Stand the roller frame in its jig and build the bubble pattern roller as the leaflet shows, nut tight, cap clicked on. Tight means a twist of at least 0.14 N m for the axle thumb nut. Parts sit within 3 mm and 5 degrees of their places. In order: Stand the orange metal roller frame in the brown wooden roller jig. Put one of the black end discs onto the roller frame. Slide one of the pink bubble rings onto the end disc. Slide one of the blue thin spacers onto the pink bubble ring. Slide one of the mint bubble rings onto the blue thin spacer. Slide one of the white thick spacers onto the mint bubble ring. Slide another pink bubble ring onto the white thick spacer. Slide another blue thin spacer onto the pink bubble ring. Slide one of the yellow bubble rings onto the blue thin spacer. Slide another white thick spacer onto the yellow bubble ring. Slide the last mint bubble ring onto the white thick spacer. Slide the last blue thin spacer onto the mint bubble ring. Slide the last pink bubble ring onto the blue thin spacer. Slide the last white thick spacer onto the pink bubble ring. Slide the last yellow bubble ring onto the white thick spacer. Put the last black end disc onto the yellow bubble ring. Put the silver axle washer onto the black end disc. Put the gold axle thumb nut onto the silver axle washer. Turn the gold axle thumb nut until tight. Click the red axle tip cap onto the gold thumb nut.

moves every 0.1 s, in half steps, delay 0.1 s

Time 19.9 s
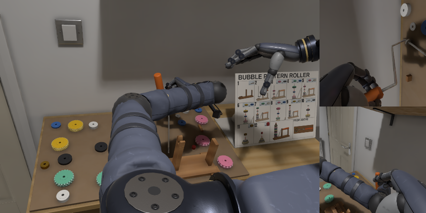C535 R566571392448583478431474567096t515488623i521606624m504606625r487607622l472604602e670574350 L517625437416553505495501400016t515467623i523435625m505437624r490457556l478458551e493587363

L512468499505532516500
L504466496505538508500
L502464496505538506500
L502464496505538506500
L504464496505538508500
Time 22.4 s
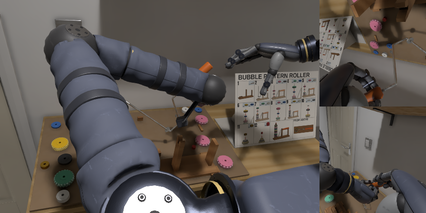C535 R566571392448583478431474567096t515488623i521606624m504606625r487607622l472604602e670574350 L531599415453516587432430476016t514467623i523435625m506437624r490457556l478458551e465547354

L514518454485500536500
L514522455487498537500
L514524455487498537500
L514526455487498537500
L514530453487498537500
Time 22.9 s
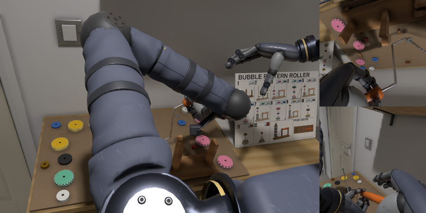C535 R566571392448583478431474567096t515488623i521606624m504606625r487607622l472604602e670574350 L534604403450510586460410487016t514467623i523435625m506437624r490457556l478458551e480542359

L516532452487496537500
L516534452487496537500
L514538453487498537500
L511542465491500527500
L506546481493500515500e541528506
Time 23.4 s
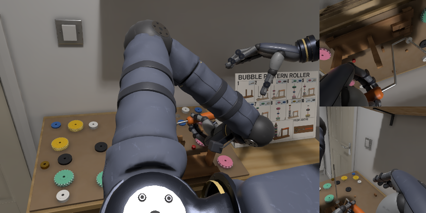C535 R566571392448583478431474567096t515488623i521606624m504606625r487607622l472604602e670574350 L538613391446501584493400497016t514467623i523435625m506437624r490457556l478458551e500546364

L499534492e524518502
Le508508501
L500500498500500500500
hold
hold
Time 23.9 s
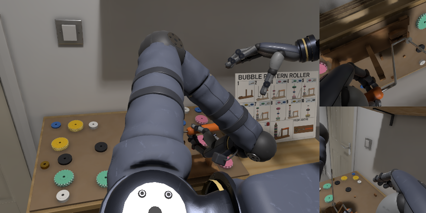C535 R566571392448583478431474567096t515488623i521606624m504606625r487607622l472604602e670574350 L539619388446500584499400500016t515467623i523435625m506437624r490457556l478458551e506550365

hold
L502508500500506504500i498521492m499519491
L504518496503512506500e502522504
L504526496502510504500e497534506
L500524498e496534504
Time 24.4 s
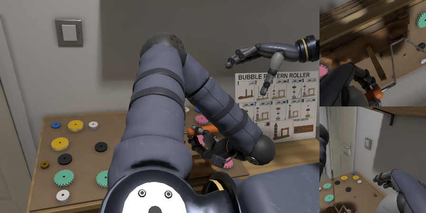C535 R566571392448583478431474567096t515488623i521606624m504606625r487607622l472604602e670574350 L539621388449498586501400499016t515467623i523435625m504438624r490457556l478458551e506552365

L498516500e498520502
Le502508500
L500498500
hold
hold
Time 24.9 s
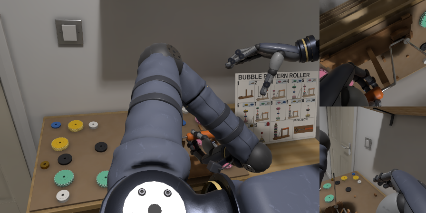C535 R566571392448583478431474567096t515488623i521606624m504606625r487607622l472604602e670574350 L539625388451498587502400499016t515467623i523435625m503438624r490457556l478458551e506556366

hold
L498498502500498504500
L497498506499496506500t502465483i498522492m502518491
L499502506499494506500
L498506504498496504500
hold
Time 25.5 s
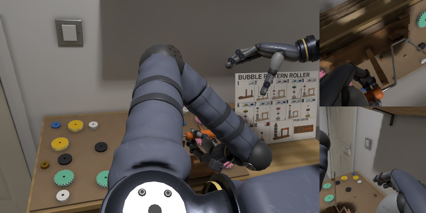C535 R566571392448583478431474567096t515488623i521606624m504606625r487607622l472604602e670574350 L539625389448497586505400499016t515467623i523436625m506438624r490457556l478458551e506557366

L500502500t502466484i497520492m499517491
L500500500
Lt502468485i497519493m498517492
hold
hold
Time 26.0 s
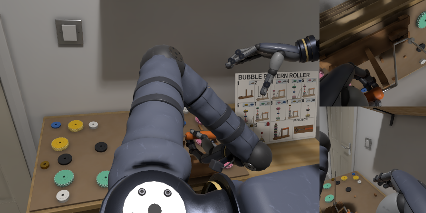C535 R566571392448583478431474567096t515488623i521606624m504606625r487607622l472604602e670574350 L539626389448497585505400500016t515468623i523436625m507438624r490457556l478458551e507557366

L500498500502500498500
L500500500503500494500t502467484i498520492m500517491
L502500500505500491500
L502500500505500493500
hold
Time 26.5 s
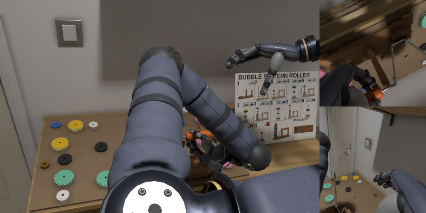C535 R566571392448583478431474567096t515488623i521606624m504606625r487607622l472604602e670574350 L539626389448497585501400497016t515468623i522436625m505438624r490457556l478458551e506557366

Lt502465483i498521492m500518491
L500500500500500500500
hold
hold
L498500498498498504500t502466484m500517491
L498498498497496506500
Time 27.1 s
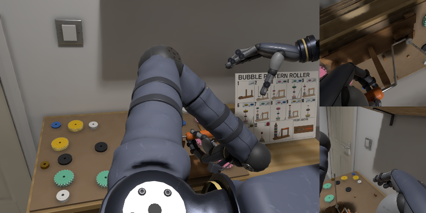C535 R566571392448583478431474567096t515488623i521606624m504606625r487607622l472604602e670574350 L539626389448497585500400496016t515468623i523436625m506438624r490457556l478458551e506558366

hold
hold
L500500500500500502500
Lt501467485i498519493m498517492
hold
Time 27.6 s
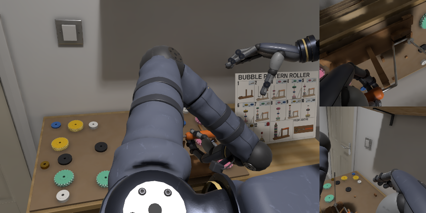C535 R566571392448583478431474567096t515488623i521606624m504606625r487607622l472604602e670574350 L539626389447496584503400497016t515468623i523436625m507438624r490457556l478458551e507558366

hold
L504500502e498510502
L509502505t502468486i497518493m499516492e496516502
L506512503e494524503
L502520502t502469486e494528503
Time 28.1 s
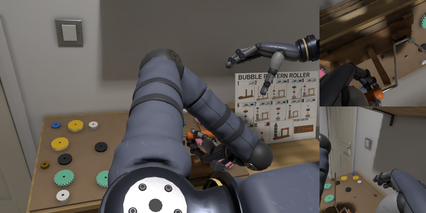C535 R566571392448583478431474567096t515488623i521606624m504606625r487607622l472604602e670574350 L540626390447496584503400497016t514468624i524436625m507438624r490457556l478458551e506560366

Re500500500 L500518500e498522500
L498518498
Lt503467485
L500502500
hold
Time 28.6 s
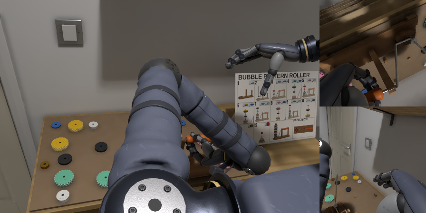C535 R566571392448583478431474567096t515488623i521606624m504606625r487607622l472604602e670574350 L540630390447496584503400497016t514468624i524437624m507438624r490457556l478458551e506565366

Lt504466484m498517492
L500500500
L500492498502500498500
L500484496
L498478496504502498500
L498478498504500498500
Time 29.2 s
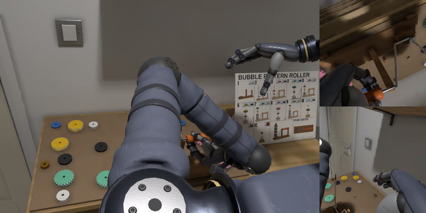C535 R566571392448583478431474567096t515488623i521606624m504606625r487607622l472604602e670574350 L540628390447496585502400496016t514468624i524437624m507438624r490457556l478458551e506564366

L500486498
L500494498
L500498500
Lt505466484i497518493m498517491
hold
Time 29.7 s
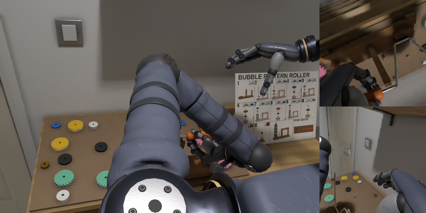C535 R566571392448583478431474567096t515488623i521606624m504606625r487607622l472604602e670574350 L540626389447495584501400495016t514468624i524437624m507438624r490457556l478458551e505562366

hold
L500500498502502498500t504465483i497519493
L500500498504502498500t504464482i498520492
L500498500504502498500i498520492
Lt503464482
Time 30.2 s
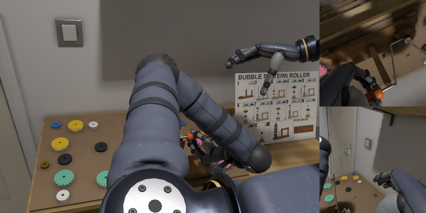C535 R566571392448583478431474567096t515488623i521606624m504606625r487607622l472604602e670574350 L540626389447494585499400493016t516468624i524436625m507439624r490457556l478458551e504562366

hold
hold
L498502500497498508500
L498502500495496513500
L500502500497498510500
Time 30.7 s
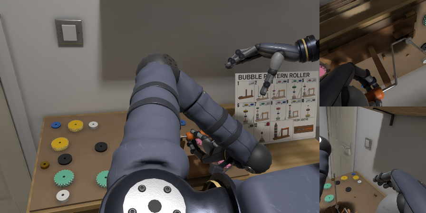C535 R566571392448583478431474567096t515488623i521606624m504606625r487607622l472604602e670574350 L540626389447494585502400494016t516468624i524436625m507438624r490457556l478458551e505562366

L502500498498500504500t503465483
L500500498
hold
hold
hold
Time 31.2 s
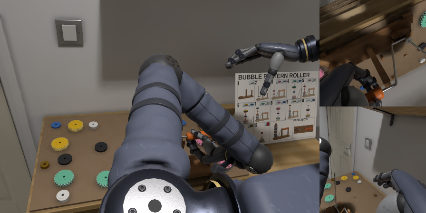C535 R566571392448583478431474567096t515488623i521606624m504606625r487607622l472604602e670574350 L540626389447493584505400495016t516468624i524436625m507439624r490457556l478458551e506563366

hold
L502502500
L500506500
L500512500
L500514500
L500514500e498522502
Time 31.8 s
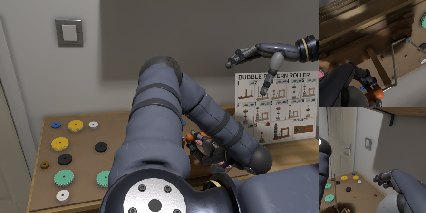C535 R566571392448583478431474567096t515488623i521606624m504606625r487607622l472604602e670574350 L540628389447493584505400495016t516468624i524436625m507439624r490457556l478458551e507564366

L500508500
hold
hold
hold
L496504498
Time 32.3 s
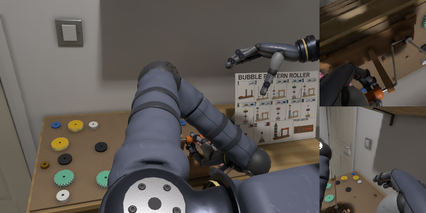C535 R566571392448583478431474567096t515488623i521606624m504606625r487607622l472604602e670574350 L540630390447493584505400495016t516468624i524436625m507439624r490457556l478458551e506566366

L492510497t502465483i497519492m499516492
L492510497
L494506497
L498506498
L498506498
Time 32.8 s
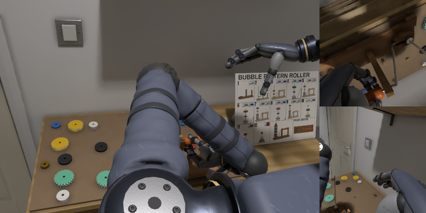C535 R566571392448583478431474567096t515488623i521606624m504606625r487607622l472604602e670574350 L538632389447493584505400495016t516468624i525436624m508439624r490457556l478458551e505568366

L500506500
hold
L500504498
hold
hold
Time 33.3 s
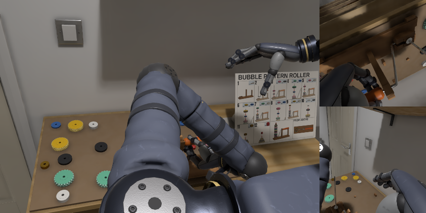C535 R566571392448583478431474567096t515488623i521606624m504606625r487607622l472604602e670574350 L538632389447493584505400494016t516469624i525437624m508439623r490457556l478458551e506568366

R509520505498504498500 Lt502472488i497514495m498511495
R519544508495510494500 Lt500490498i499505499m499504499
R529570513493516491500 L500504500t500501500i500499500m500499500
R536584517491520489500 Lt500502500i501498500m501498500
R538592519491522489500 Lt500502499i501496500m501496500
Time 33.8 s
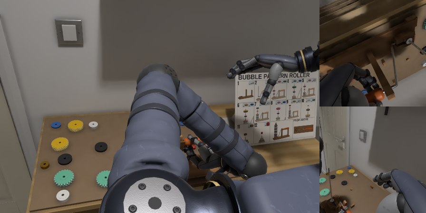C535 R571582394450584480436480574096t515488623i521606624m504606625r487607622l472604602e673577347 L538633389447493584505400495020t516472624i524436624m507438624r490457556l478458551e506568366

R538594519491522489500 Lt500502499i500495500m501495500
R538594519491522489500 Lt500512500i500487501m500487501r500502504l500502504
R538592519491522489500e518512476 L502500498t500513500i499490501l500501503
R538592519491522489500 L507500489t499509501m499492501r500502507l501502505
R538588517491522489500 L514502479t499502500r500500504e506520499
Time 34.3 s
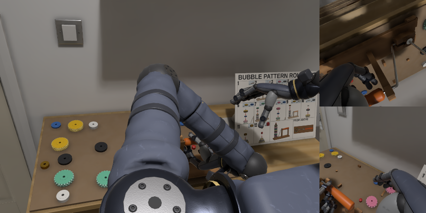C535 R581607399455587482451493587096t515488623i521606624m504606625r487607622l472604602e678582340 L539633389447493584505400495045t516484624i524424625m508425625r490459559l478460554e506569366

R531572513493518491500 L519502468m499498500r500500504l500500502e508538497
R521550510495512492500 L521500466498500498500t500498500m499499500r500500502l500500502e506542495
R509524505 L515484472489496495500r500500502e498504500
R500508502500502498500 L506468481479490492500r500500502l501501502e494468503
L501460492471488489500l500500502e486438505
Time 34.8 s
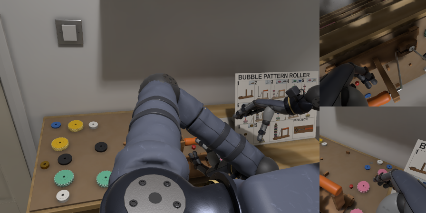C535 R587621402458589482461500592096t515488623i521606624m504606625r487607622l472604602e679585337 L543631381445499584503400501046t515484624i524423625m506423625r490459565l479461558e507574366

Re498502502 L498460496467486487500r500501501e478430502
L496460498466486485500l500500501e468446499
R500498500 L494460501466484485500e462466498
L492462501467484487500e463460495
L492462503467484487500e465458493
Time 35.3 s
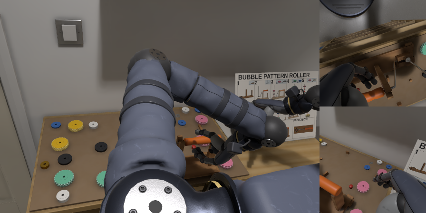C535 R587621402458589483461500592096t515488623i521606624m504606625r487607622l472604602e679585337 L542622380437530571488405530046t515484624i524423625m506423625r490460566l478461560e500560366

L488464505468484485500
L481468508470480485500
L471474513474476484500
L463478518478474484500
L458480520480472482500
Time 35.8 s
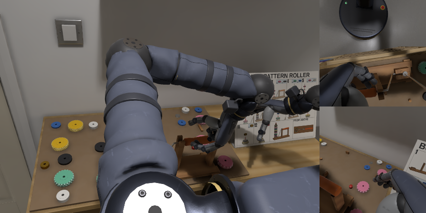C535 R587621402458589483461500592096t515488623i521606624m504606625r487607622l472604602e679585337 L537615381433556548468419550046t515484624i524423625m506423625r490460566l478461560e489555364

L454482520480472484500
L452484521480470484500
L452484521480470484500
L452484523480470484500
L452482523482472484500
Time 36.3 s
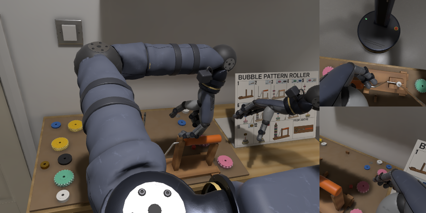C535 R587621402458589483461500592096t515488623i521606624m504606625r487607622l472604602e679585337 L525611385434573518443436551046t515484624i524423625m506423625r490460566l478461560e474558360

L452484523482472484500
L452484521482470484500e464500483
L450484521482468484500e464500481
L448484521484468483500
L448486521486468483500
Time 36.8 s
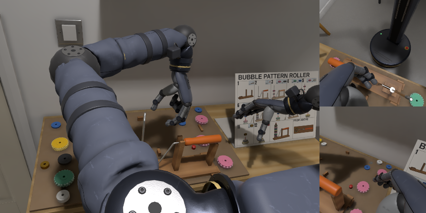C535 R587621402458589483461500592096t515488623i521606624m504606625r487607622l472604602e679585337 L512607390446584489421455541046t515484624i524423625m506423625r490460566l478461560e464559356

L448484521489468485500
L446484519491466485500
L446486519493466485500
L446486519495466486500
L446486519497464488500
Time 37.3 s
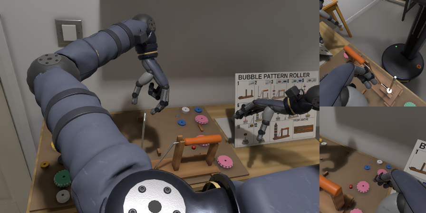C535 R587621402458589483461500592096t515488623i521606624m504606625r487607622l472604602e679585337 L499603394466588467406471517046t515484624i524423625m506423625r490460566l478461560e455562351

L445486517499464488500
L445486517501464488500e467496473
L445486515501462490500
L445486515501462490500
L447486515501464488500
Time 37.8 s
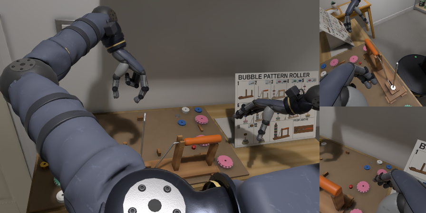C535 R587621402458589483461500592096t515488623i521606624m504606625r487607622l472604602e679585337 L485599399489590459403481484046t515484624i524423625m506423625r490460566l478461560e447562344

L447486515503464488500
L445486515503464490500
L445486515501462490500
L445486513501462490500
L447488513501464490500
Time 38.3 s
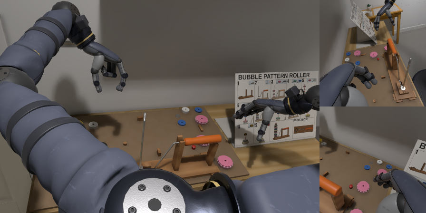C535 R587621402458589483461500592096t515488623i521606624m504606625r487607622l472604602e679585337 L471595403513591460413492452046t515484624i524423625m506423625r490460566l478461560e440563337

L447488513501464490500
L449488513501464490500
L459490510501470492500
L471492507501480494500
hold
